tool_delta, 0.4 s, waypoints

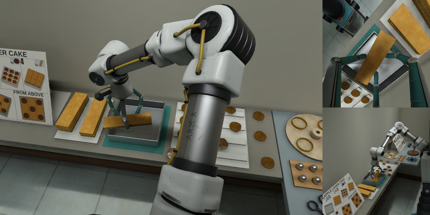R -143 734 565, 0 100 0, -9 0 100, 68, tips 0 -41 199, 35 19 199, -35 20 199. Base. Camera 1610, -1 77 64, 100 2 0

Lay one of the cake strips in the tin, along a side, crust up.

R470488499500499529485t500504500i497498499m501497499
